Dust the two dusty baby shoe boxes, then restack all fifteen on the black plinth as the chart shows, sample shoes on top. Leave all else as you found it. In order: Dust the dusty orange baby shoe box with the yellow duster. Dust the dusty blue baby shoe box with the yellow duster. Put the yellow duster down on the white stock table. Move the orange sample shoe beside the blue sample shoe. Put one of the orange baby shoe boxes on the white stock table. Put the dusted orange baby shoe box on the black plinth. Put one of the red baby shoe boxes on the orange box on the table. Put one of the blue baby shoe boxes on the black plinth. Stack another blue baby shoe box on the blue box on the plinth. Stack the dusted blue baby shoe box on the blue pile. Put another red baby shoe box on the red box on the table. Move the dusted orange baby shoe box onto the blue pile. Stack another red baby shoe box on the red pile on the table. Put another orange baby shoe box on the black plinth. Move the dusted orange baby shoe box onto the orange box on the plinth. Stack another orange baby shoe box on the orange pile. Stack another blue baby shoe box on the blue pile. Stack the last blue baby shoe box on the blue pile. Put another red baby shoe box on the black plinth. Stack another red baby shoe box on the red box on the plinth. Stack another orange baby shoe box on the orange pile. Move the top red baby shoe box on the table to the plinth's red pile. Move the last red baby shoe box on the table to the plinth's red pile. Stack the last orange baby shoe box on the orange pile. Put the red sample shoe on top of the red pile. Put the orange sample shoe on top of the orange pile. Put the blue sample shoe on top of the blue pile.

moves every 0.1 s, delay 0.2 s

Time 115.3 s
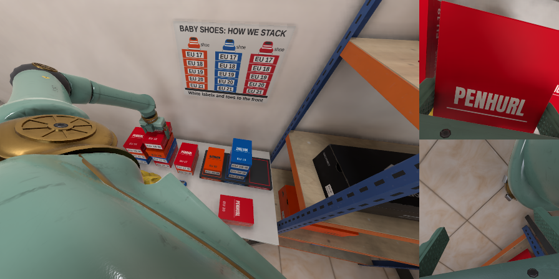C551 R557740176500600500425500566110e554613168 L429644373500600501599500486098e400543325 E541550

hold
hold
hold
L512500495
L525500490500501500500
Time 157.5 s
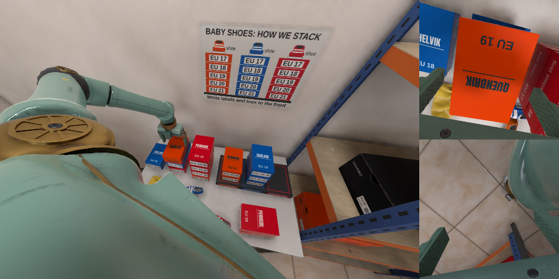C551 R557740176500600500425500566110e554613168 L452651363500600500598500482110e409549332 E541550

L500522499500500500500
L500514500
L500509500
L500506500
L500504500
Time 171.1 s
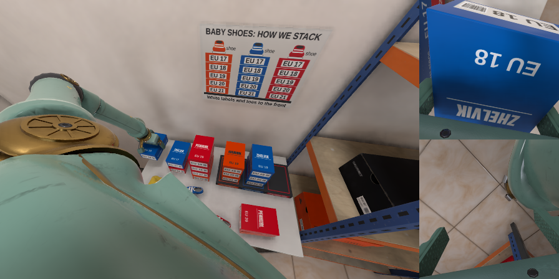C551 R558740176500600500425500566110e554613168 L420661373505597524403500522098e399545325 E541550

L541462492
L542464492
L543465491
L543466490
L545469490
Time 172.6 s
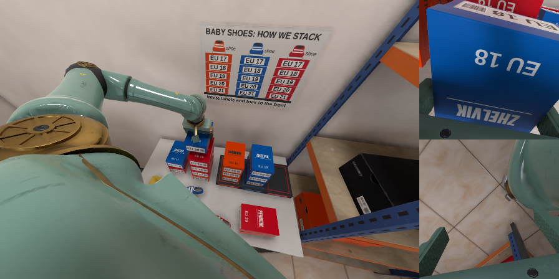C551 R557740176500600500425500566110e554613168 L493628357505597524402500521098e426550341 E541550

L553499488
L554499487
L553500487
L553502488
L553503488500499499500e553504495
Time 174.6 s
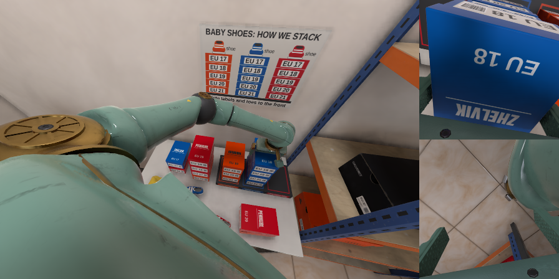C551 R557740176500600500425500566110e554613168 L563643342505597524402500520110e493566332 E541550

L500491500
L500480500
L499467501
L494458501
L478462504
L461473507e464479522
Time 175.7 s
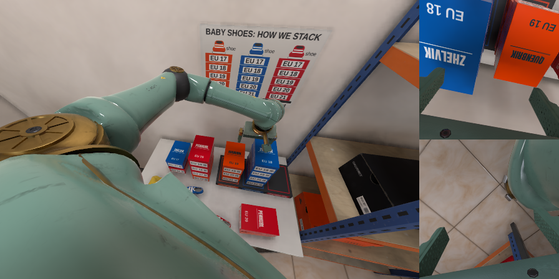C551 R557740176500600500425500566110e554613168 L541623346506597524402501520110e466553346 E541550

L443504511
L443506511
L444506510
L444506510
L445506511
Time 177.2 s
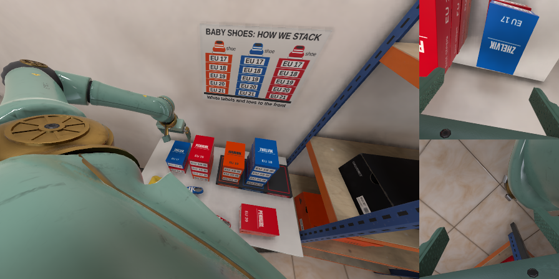C551 R558740176500600500425500566110e554613168 L456636363505597524402500520110e399543325 E541550

L499546499
L501536499
L502520499e512509508
L501507499
hold
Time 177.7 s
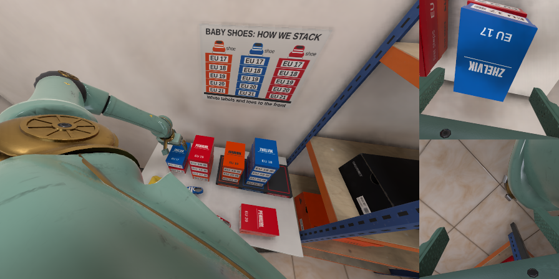C551 R557740176500600500425500566110e554613168 L452659364505597524402500520110e407551331 E541550

hold
L502509502500501500500
L504520504
L504530505500501500500
L503534506
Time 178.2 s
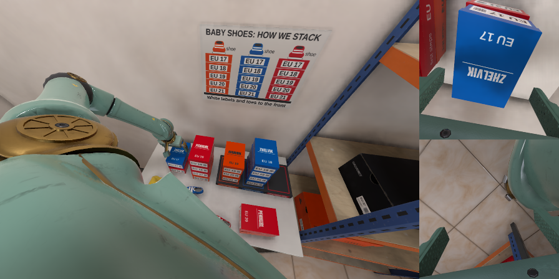C551 R557740176500600500425500566110e554613169 L453662364505597524402500521110e410554332 E541550

L502529506
L501521504
L500514503
L500509501
L501506501
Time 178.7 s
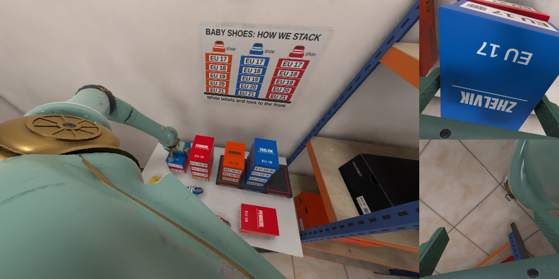C551 R557740176500600500425500566110e554613169 L454677367505597524402500521110e418563335 E541550

L501504501
hold
L500500500
L500500500500500500491
hold
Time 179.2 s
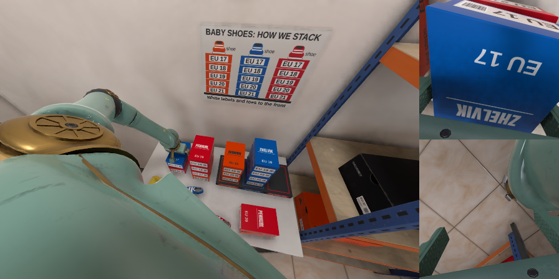C551 R557740176500600500425500566110e554613169 L454680367505597524402500521110e420565335 E541550

L500500499500500500494
hold
L500498500
L500494500
L500490500
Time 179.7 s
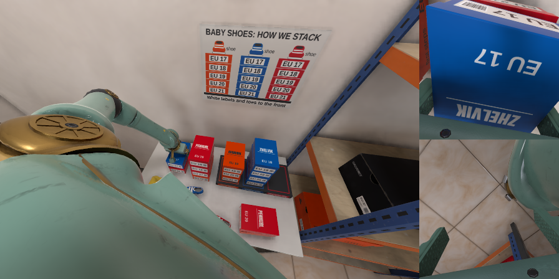C551 R557740176500600500425500566110e554613169 L454680367505597524402500521098e420564335 E541550

L500485500
L500482500
L500483500
L500487500
L500492500
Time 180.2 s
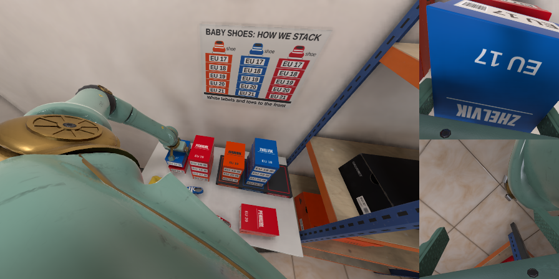C551 R557740176500600500425500566110e554613169 L454673367505597524402500521098e416560334 E541550

hold
hold
hold
L499488500
L499475500
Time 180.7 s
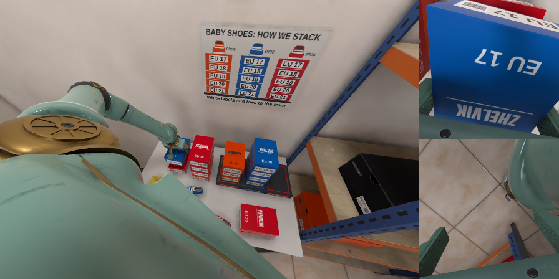C551 R557740176500600500425500566110e554613169 L454670367505597524402500521098e415559334 E541550

L500460500
L500450500
L501445500
L502446500500500500500
L508447499
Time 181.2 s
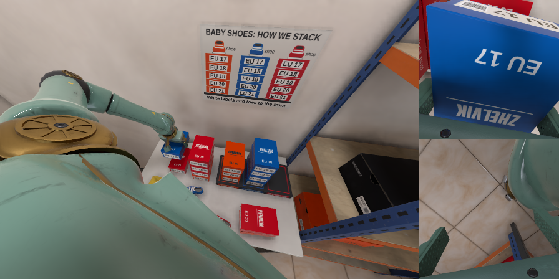C551 R557740176500600500425500566110e554613169 L454649367505597524402500521098e404547329 E541550

L517451496
L532463493
L545477490
L552487489
L554491488e534509526
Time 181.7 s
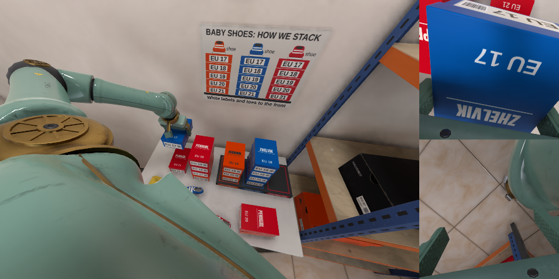C551 R557740176500600500425500566110e554613169 L469627364505597524402500521098e403544328 E541550

L554493487e539507526
L554493487e544506525
L554494486
L554493487
L553493488
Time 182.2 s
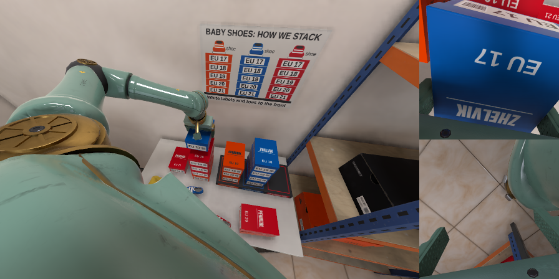C551 R557740176500600500425500566110e554613168 L495624358505597524402500521098e424548341 E541550

L553494487
L554494487
L553493487500499499500
L553493487
L553493487
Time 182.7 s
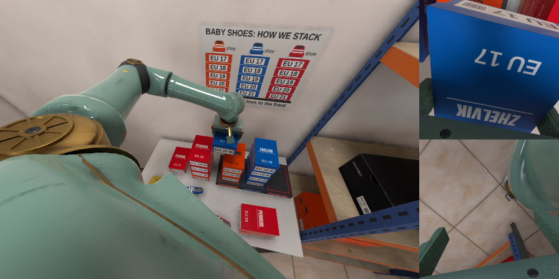C551 R557740176500600500425500566110e554613168 L524621351505597524402500520098e452550347 E541550

L553493487
L553494487
L553497488
L551501488
L537511491
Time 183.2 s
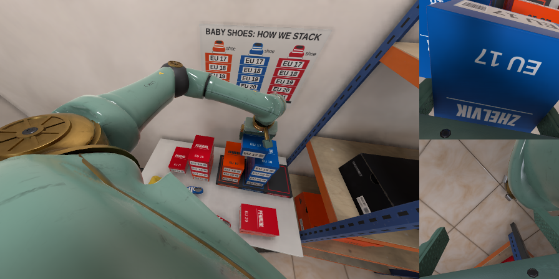C551 R557740176500600500425500566110e554613168 L552619345505597524402500520098e480551343 E541550

L521520495
L508520498
L502515500
L500509501
L499506500500499500512
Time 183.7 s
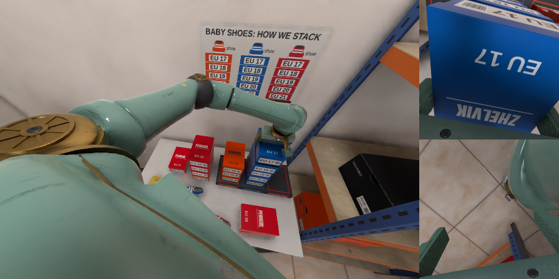C551 R557740176500600500425500566110e554613168 L564627342505597524402500520098e491556336 E541550

L499503500
hold
hold
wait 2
L500491500
L500480500
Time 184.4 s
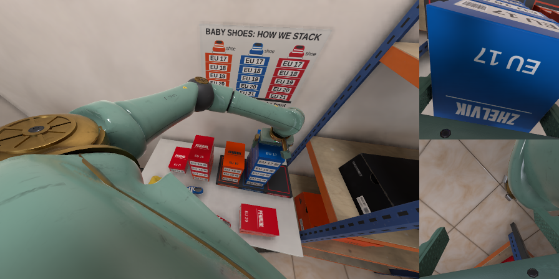C551 R557740176500600500425500566110e554613168 L563628342505597524402500519110e491557336 E541550

L499466501
L496457505
L487462518501500501500
L477473532502500501500
L469486541502500500500
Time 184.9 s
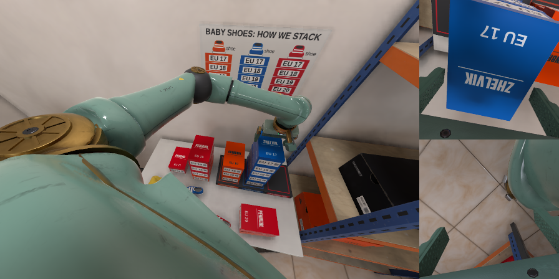C551 R557740176500600500425500566110e553613168 L562613344506597524402501519110e488548340 E541550

L465495544502500499500
L462500543502500500500
L460500540503500500500
L457501538503500500500e459498507
L455504534503500500500
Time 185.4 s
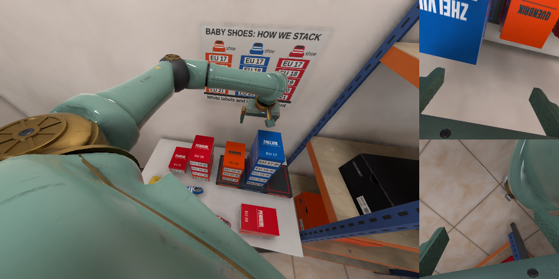C551 R557740176500600500425500566110e554613168 L545608365506596528402500520110e468547346 E541550

L453509530503500499500
L451513524503500499500
L449515518503500500500
L448515513503500500500
L446515507503500500500
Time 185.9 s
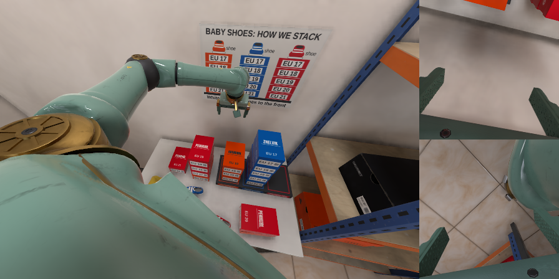C551 R557740176500600500425500566110e554613168 L520613381507594533402500520110e445548347 E541550

L445515501503500499500
L446516494503500499500
L447515489
L448514484502500500500
L449514481503500500500
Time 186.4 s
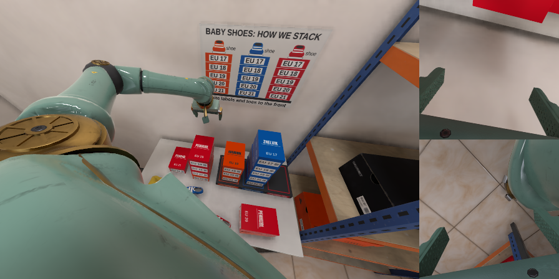C551 R557740176500600500425500566110e554613168 L489622381508592539402500520110e419548339 E541550

L451514477
L452513474502500499500
L454513471502500499500
L457516470502500500500
L466528475
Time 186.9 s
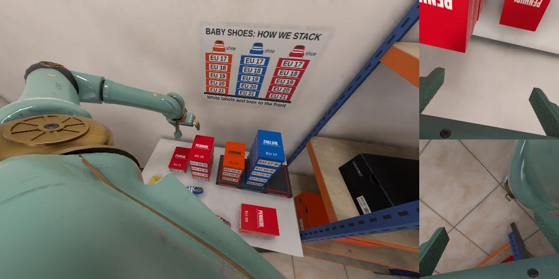C551 R557740176500600500425500566110e554613168 L465628371509590543402500520110e399542325 E541550

L477541482
L489551491500500500500
L496555497
L499556499e527530520
L500555499e529531518
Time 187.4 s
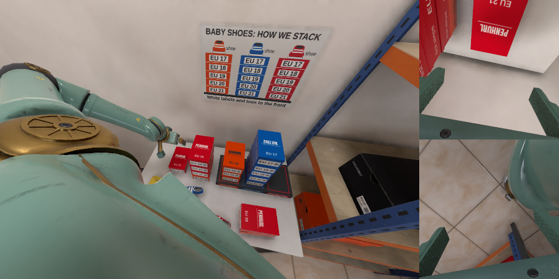C551 R557740176500600500425500566110e554613168 L452648361509589544402500521110e401547326 E541550

L501546500e526529513
L500537499e520525507
L500520499
L500506499
hold
